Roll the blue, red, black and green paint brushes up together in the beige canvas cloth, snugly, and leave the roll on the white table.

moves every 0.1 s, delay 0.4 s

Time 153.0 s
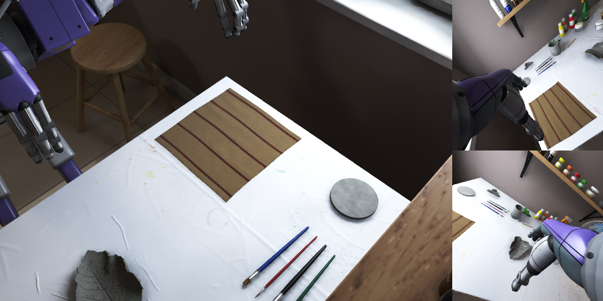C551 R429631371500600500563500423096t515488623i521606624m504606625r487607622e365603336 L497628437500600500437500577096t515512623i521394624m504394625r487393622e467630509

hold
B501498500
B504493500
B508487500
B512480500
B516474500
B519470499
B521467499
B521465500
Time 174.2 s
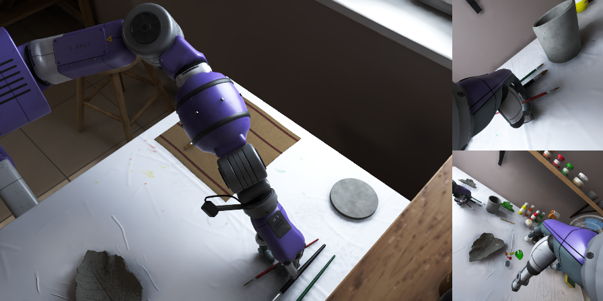C551 R414631329500600500563500422096t515488623i521606624m504606625r487607622e350603294 L528702344504600497431505572000t517465606i519443608m506456574r490460566e471626421

Lt501499499i501502499m500500499r500500499
Lt501498498i501503498m500500497r500500497
Lt501497499
Lm500500497r500500497
Li500503499m500500497r500500497
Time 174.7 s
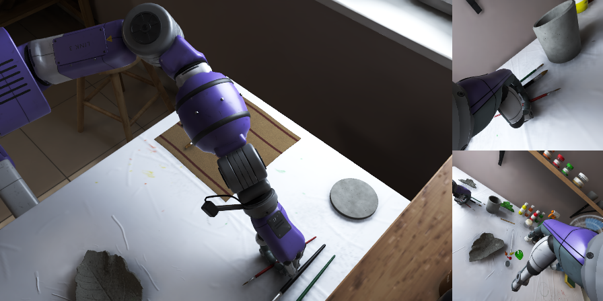C551 R414631329500600500563500422096t515488623i521606624m504606625r487607622e350603294 L528702344504600496431505572000t517463606i519447608m506456574r490460566e471626421

Lm500500497
Lm500500497r500500497
L500501501m500500497r500499498
L501498501
L501494501m500500497r500499499
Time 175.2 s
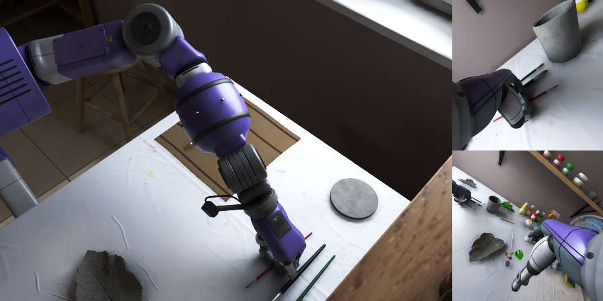C551 R414631329500600500563500422096t515488623i521606624m504606625r487607622e350603294 L528702344504600496431505572000t518463605i519447607m507456570r490460562e471626421

L500489501
L498487504t500497499i501504498r500499499
L496483510
L493478519
L489478531
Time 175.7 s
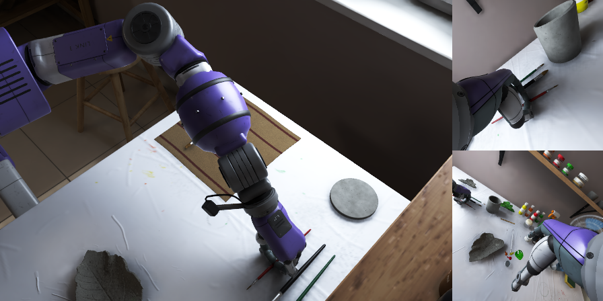C551 R414631329500600500563500422096t515488623i521606624m504606625r487607622e350603294 L528701344504600497431505572000t518463606i519447608m507456566r490459559e471625421

L486484541500499500500
L483492547
L482498549501498501500
L483501544
L484502536e484582533
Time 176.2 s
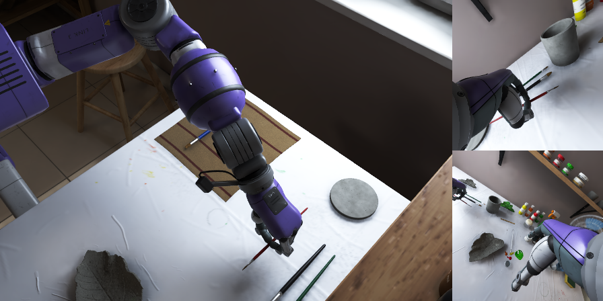C551 R414631329500600500563500422096t515488623i521606624m504606625r487607622e350603294 L525691352504600497431506572000t518463606i520448608m507456564r490458558e468623433

L485502534e481582519
L484502543501499501500
L483501550501498501500
L482501552
L482501553501498500500
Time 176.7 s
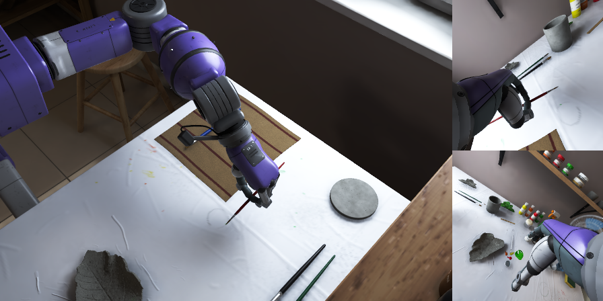C551 R414631329500600500563500422096t515488623i521606624m504606625r487607622e350603294 L517689373505600496430506571000t518463606i520448608m507456564r490458558e460650458

L482501552
L482501550501499501500
L484504544501499501500
L487506536
L489509530
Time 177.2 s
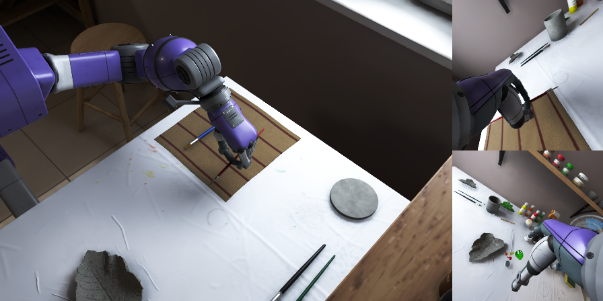C551 R414631329500600500563500422096t515488623i521606624m504606625r487607622e350604294 L507689399505600496428506569000t518463606i520448608m507456564r490458558e445680465

L491510526
L493510521
L494508516
L497505509
hold
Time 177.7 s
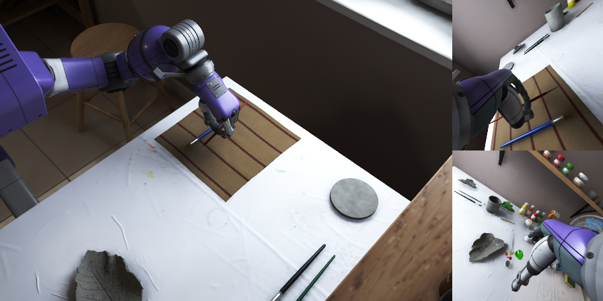C551 R414631329500600500563500422096t515488623i521606624m504606625r487607622e350604294 L500691419505600496427506568000t518463606i520448608m507456564r490458558e431690468

hold
L500500500
L499505500
L499510500
L499512500
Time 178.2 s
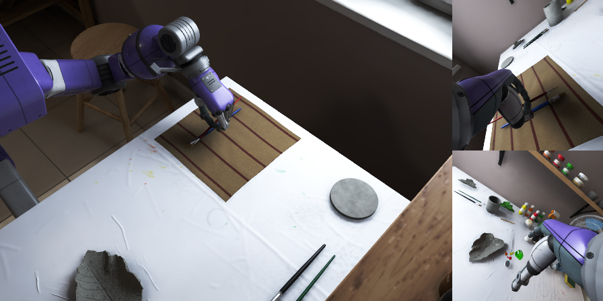C551 R414631329500600500563500422096t515488623i521606624m504606625r487607622e350603294 L497695426504600496427506568000t518463606i520448608m507456564r490458558e426693469

L500510500
L500507501
L500502501500499500500
hold
L500501500
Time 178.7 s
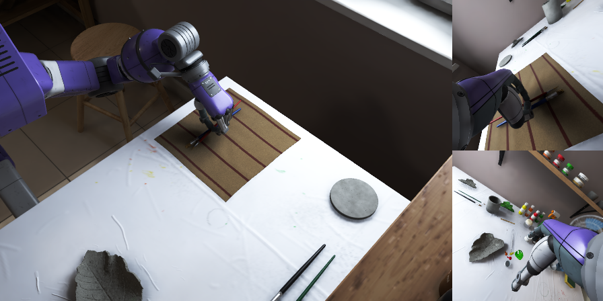C551 R414631329500600500563500422096t515488623i521606624m504606625r487607622e350603294 L497698426504600497427505568000t518463606i520448608m507456564r490458558e424694469

Li500502499
Lt500499500i500501500
Lt500501500i500499500
Lt500502500i500499500
Lt500503500i500498500
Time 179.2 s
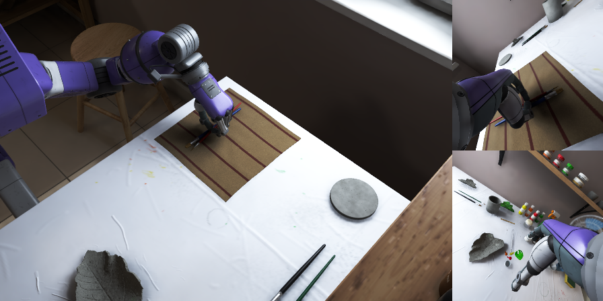C551 R414631329500600500563500422096t515488623i521606624m504606625r487607622e350603294 L497699427504600497426505568000t518463606i520448608m507456564r490458558e423695469

Lt500504501i500497500
Lt500507502i499492500m500500502r500500501
Lt500510502i499491500m500501505r500501504
Lt500510502m500500506r500501505
Lt500508501i499496500m500500506r500501505
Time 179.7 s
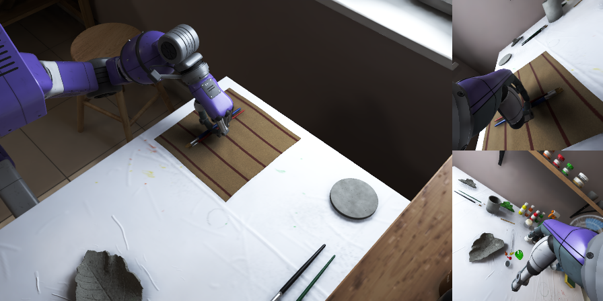C551 R414631329500600500563500422096t515488623i521606624m504606625r487607622e350604294 L497699427504600497426505568000t517464605i519446608m507456564r490458558e423695469

Lm500500505r500501504
Lr500501503
L500500500t500501500
L500494500r500500501
L501488499t500499500m500500501
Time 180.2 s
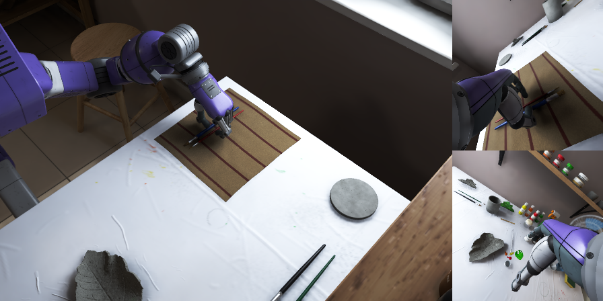C551 R414631329500600500563500422096t515488623i521606624m504606625r487607622e350603294 L497699427504600497426505568012t517474606i518437608m507456570r490459563e423695469

L503484494t500497501
L506484487t500495500
L510483475t500495499
L514484465t500496500
L517489456
